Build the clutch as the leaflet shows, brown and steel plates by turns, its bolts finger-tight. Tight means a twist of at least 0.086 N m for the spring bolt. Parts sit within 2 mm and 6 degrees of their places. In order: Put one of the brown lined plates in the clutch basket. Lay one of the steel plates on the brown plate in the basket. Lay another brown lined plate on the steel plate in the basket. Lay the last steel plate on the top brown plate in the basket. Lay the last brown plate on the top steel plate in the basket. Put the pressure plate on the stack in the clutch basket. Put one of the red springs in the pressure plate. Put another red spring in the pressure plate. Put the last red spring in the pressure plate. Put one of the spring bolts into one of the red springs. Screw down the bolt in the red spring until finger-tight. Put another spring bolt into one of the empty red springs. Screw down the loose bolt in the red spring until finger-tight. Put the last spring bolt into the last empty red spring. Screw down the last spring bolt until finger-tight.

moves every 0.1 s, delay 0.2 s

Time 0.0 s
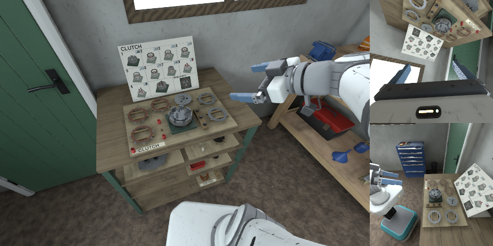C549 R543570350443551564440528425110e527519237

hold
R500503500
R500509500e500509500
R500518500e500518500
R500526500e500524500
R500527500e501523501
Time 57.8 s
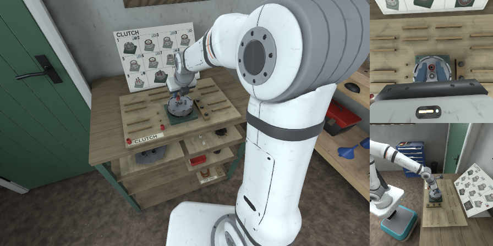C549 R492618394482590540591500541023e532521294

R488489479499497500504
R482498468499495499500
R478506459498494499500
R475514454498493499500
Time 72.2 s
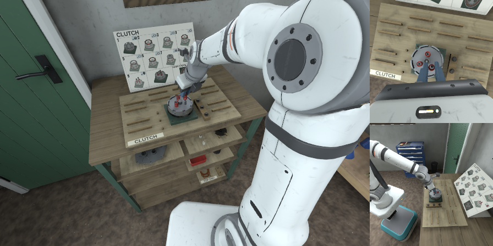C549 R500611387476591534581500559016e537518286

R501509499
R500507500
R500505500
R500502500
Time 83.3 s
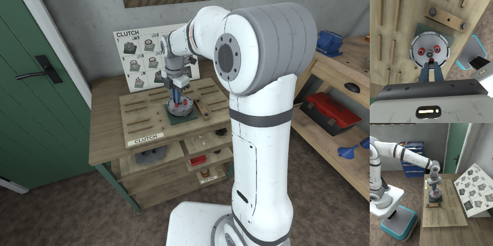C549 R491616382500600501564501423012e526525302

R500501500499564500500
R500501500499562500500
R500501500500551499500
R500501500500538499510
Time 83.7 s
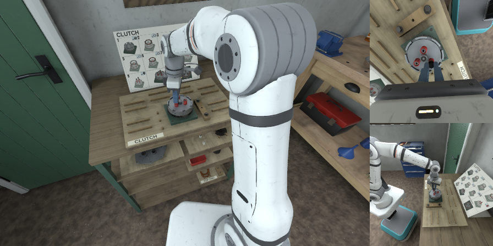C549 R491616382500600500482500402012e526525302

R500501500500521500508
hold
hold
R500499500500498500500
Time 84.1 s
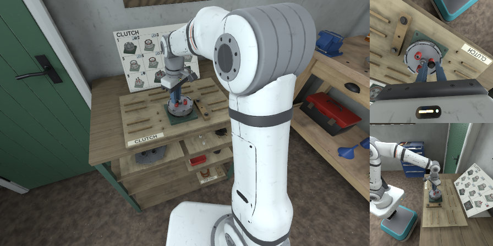C549 R491616382500600500440500420020e526525302

R500498500500488500500
R500497500500475500500
R500498500500458500500
R500499500500445500500
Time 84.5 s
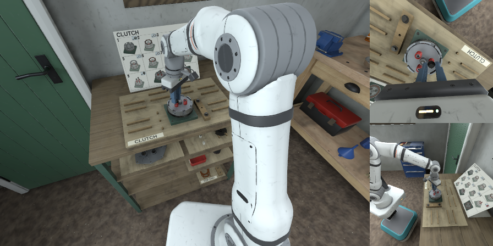C549 R491616382500600500449500414020e526525302

R500500500500438500500
R500500500500436500500
R500500500500436500500
R500500500500437501500
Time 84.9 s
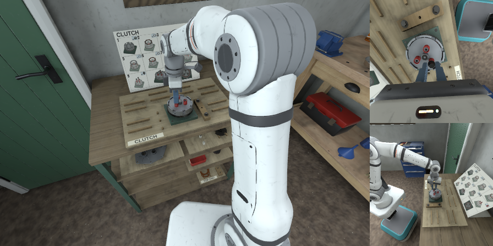C549 R491615382500600500521500402020e526525302

R500499500500437501500
R500499500500436500500
R500500500501436500500
R500500500500436500500
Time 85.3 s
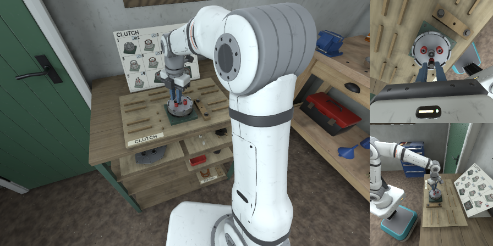C549 R491615382500600500588500453020e526525302

R501500500500437500500
R500500500500437500500
R500500499500437500500
R500499499500436500500
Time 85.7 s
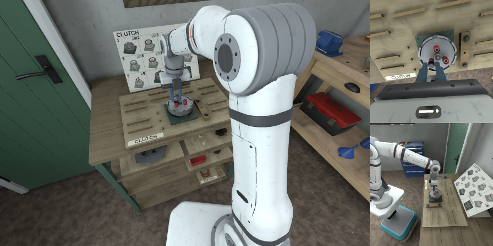C549 R492615382500600500593500537020e526525302

R500500500500436500500
R500500500500436501500
R500500500500437501500
R500500500500437500500
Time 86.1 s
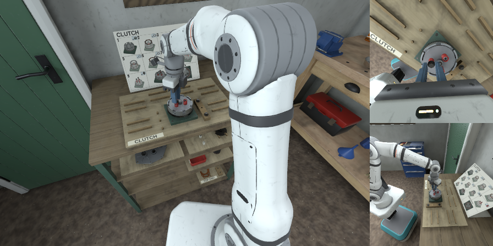C549 R491615382500600500531500595020e526525302

R500500500500437500500
R500500500500436500500
R500500500501436501500
R500501500501438500500
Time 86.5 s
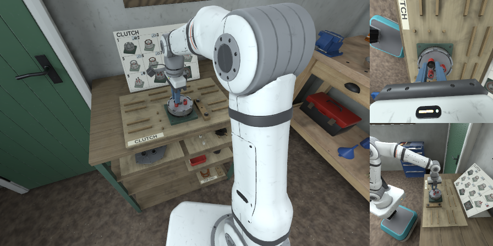C549 R491615382500600500447500585020e526525302

R500501500500449500500
R500501500500462500480
R500500500500479500500
hold
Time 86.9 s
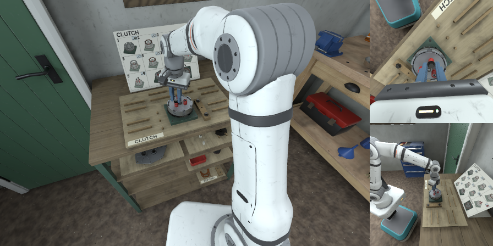C549 R491616382500600500405500530020e526525303

R500500500500499500500
hold
hold
R500500500500512500500
R500500500500526500500
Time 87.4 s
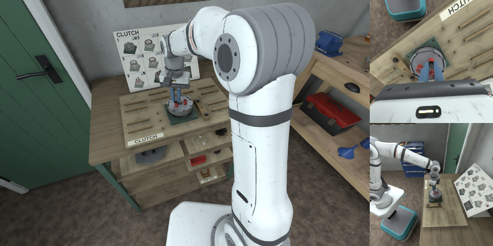C549 R491616382500600500401500512012e526525303

R500500500500543500500
R500500500500555500500
R500500500500562500500
R500500500500564500500
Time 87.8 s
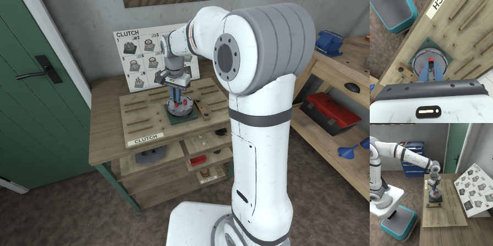C549 R492616382500600500409500542012e526525303

R499500500500564500500
R499500500500563500500
R499500500500563500500
R499500500500564500500
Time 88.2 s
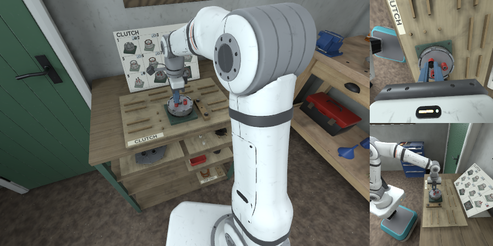C549 R492616382500600500484500599012e526525302

R499500500500564500500
R499500501500563500500
R499500501500563500500
R500500501500564500500
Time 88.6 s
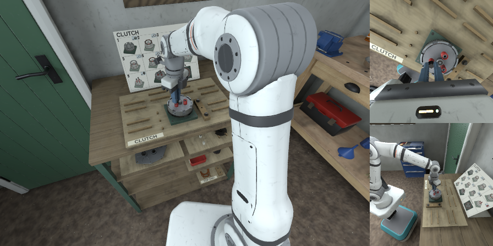C549 R492616382500600501565500576012e526525302

R500500501500564500500
R500500501500563500500
R500500501500563500500
R500500501500564500500
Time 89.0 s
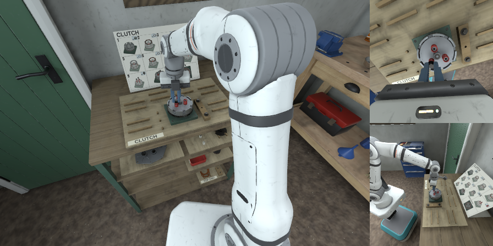C549 R492616382500600500600500499012e526525302

R500500501500564500500
R500500501500564500500
R500500501500563500500
R500500501500563500500
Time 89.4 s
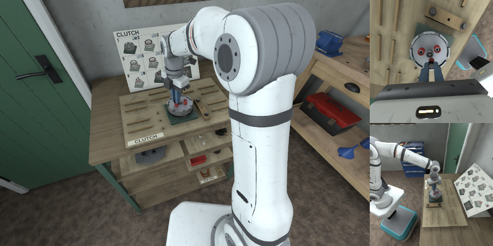C549 R491616382500600500572500430012e526525303

R501500500500564500500
R501500500500562500500
R501500500500552500500
R501500500499538500510
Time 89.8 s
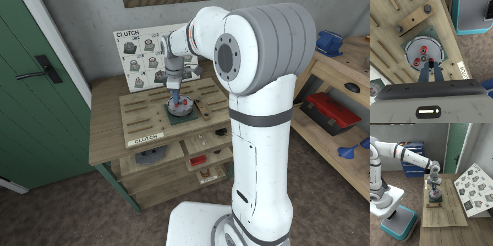C549 R491616382500600500482500402012e526525302

R500500500499521500508
hold
hold
R500499500500498499500
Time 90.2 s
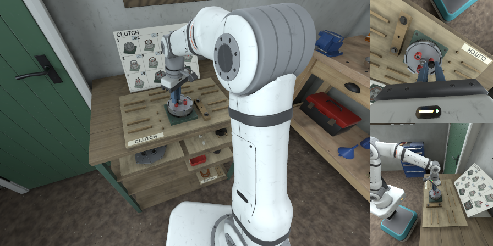C549 R491616382499600500441500419016e526525303

R500498500500488500500
R500498500500475500500
R500498500501458500500
R500499500501445500500
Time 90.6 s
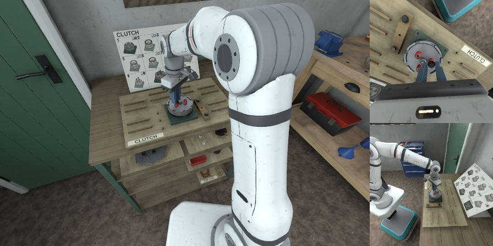C549 R491616382500600500449500414020e526525303

R500499499500438500500
R500500500500436500500
R500500500500436500500
R500500500500436501500
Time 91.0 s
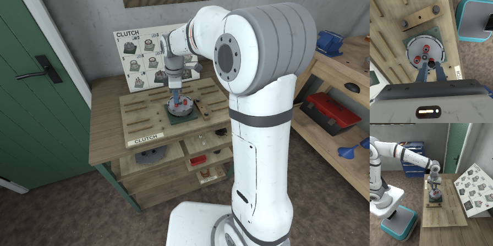C549 R491615382500600500520500402020e526525302

R500500500500437500500
R500500500500437500500
R500500500500437500500
R500500500500436500500
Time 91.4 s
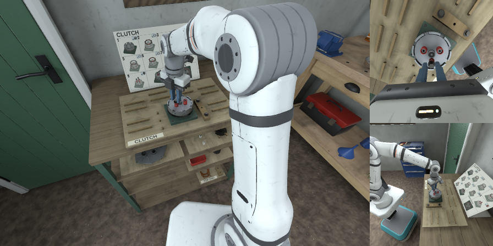C549 R491615382500600501588500453020e526525302

R501500500500436500500
R500500499500436500500
R500499500500437500500
R500499500500437500500
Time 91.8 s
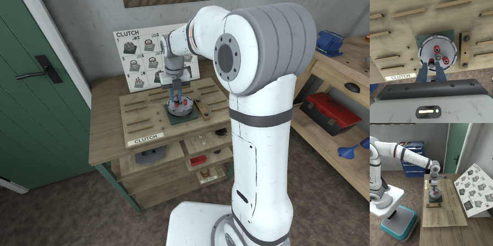C549 R491616382500600500593500538020e526525302

R500500500500437500500
R500500500500436500500
R500500500500436500500
R500499500500436500500
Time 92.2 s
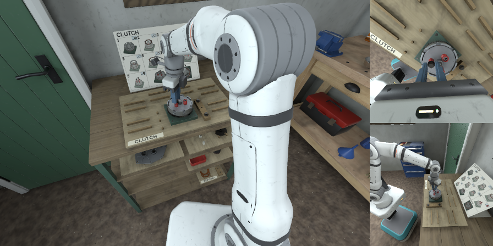C549 R491616382500600500531500595020e526525302

R500500500500437501500
R500500500500437501500
R500501500500437500500
R500501499501438500500
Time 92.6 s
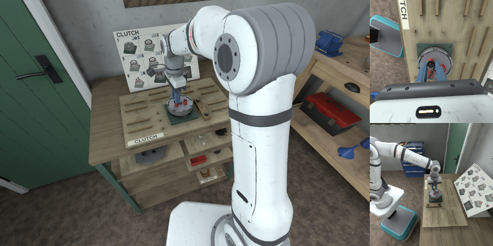C549 R491615382500600500447500585020e526525303

R500501499501448500500
R501500500500462501480
R500500500500479500500
hold
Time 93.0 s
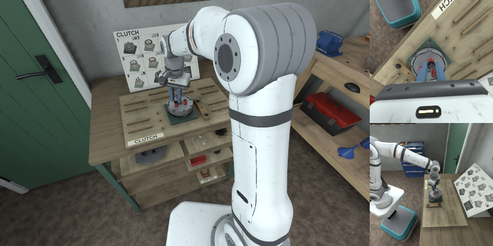C549 R491616382500600501403500524020e526525302

hold
hold
hold
R500500500500512500500
R500500500500526500500
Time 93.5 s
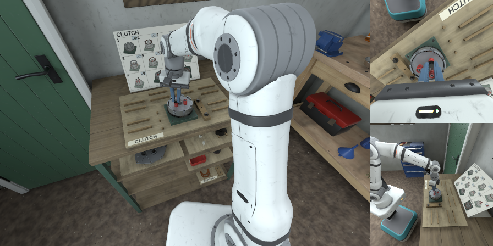C549 R491616382500600500401500512012e526525302

R500500500500543500500
R500500500500555500500
R500500500500562500500
R499500500500563500500
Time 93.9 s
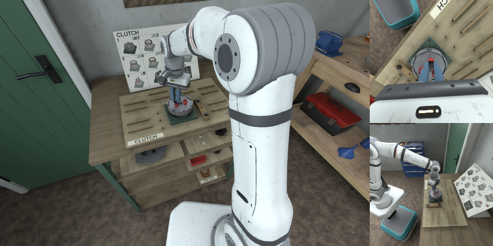C549 R492616382500600500409500542012e526525302

R499500500500563500500
R499500500500564500500
R499500500500564500500
R499500500500564500500
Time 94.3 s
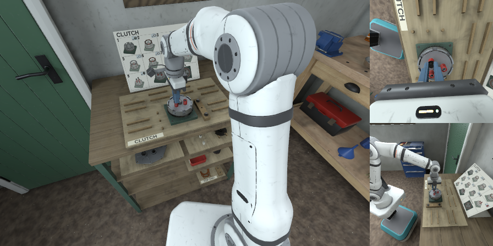C549 R492616382500600501462500593012e526525302

R499500500500563500500
R499500501500563500500
R499500501500564500500
R499500501500564500500
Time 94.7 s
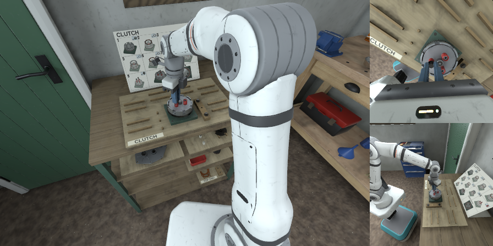C549 R492616382500600501556499583012e526525302

R500500501500564500500
R500500501500563500500
R500500501500563500500
R500500501500563500500
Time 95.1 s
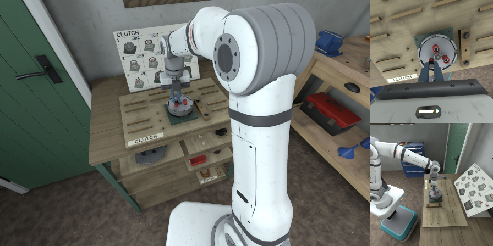C549 R491616382500600500599500510012e526525303

R500500501500564500500
R500500501500564500500
R500500501500564500500
R501500501500563500500
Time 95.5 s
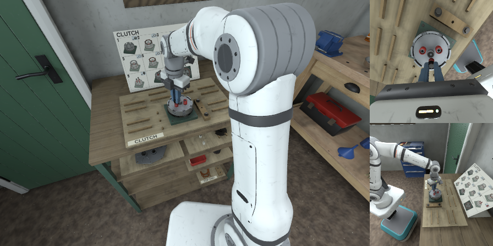C549 R491616382500600500572500431012e526525303

R501500501500563500500
R501500500500562499500
R501500500500552499500
R501500500500538500510
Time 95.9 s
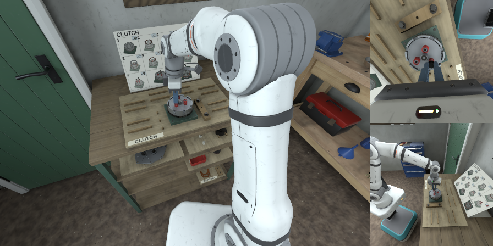C549 R491616382500600500493500400012e526525303

R501500500500521500508
hold
hold
R499500500500497500500
